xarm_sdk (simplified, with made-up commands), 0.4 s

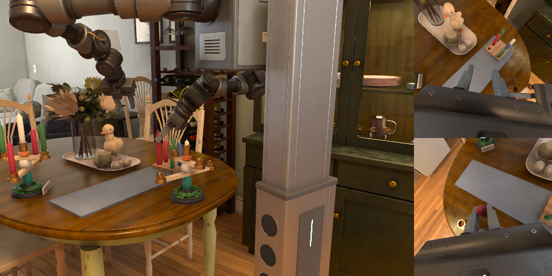R 386 171 222, 35 57 -74, 86 -51 0, 18. L 516 236 336, 48 -43 -77, -67 -74 0, 41. Base. Camera -740 749 525, 79 -56 -23, -58 -82 0
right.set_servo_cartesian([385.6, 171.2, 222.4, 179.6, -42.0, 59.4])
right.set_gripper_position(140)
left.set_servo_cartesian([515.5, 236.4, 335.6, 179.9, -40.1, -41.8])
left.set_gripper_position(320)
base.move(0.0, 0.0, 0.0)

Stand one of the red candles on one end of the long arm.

right.set_servo_cartesian([305.7, 210.4, 233.1, 179.5, -42.1, 66.7])
right.set_gripper_position(69)
left.set_servo_cartesian([515.5, 236.5, 335.5, 179.9, -40.1, -41.8])
